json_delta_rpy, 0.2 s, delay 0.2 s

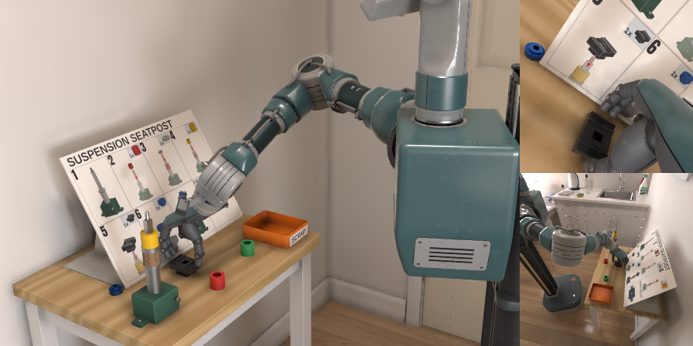R 544 -226 801, 0 -1 -100, 91 -41 0, 64, tips 15 7 125, 24 86 125, 7 86 125, -10 40 66, -22 39 59. Base. Camera 137 979 1469, 18 -92 -36, -98 -18 -3

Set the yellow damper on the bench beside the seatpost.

{"arm": {"position": {"x": 2.3, "y": 26.2, "z": 35.1}, "grip": 0.51, "thumb": {"thumb_x": 0.1, "thumb_y": -2.0, "thumb_z": 0.1}, "index": {"index_x": 0.0, "index_y": -3.9, "index_z": 0.0}, "middle": {"middle_x": 0.2, "middle_y": -3.9, "middle_z": 0.0}}}
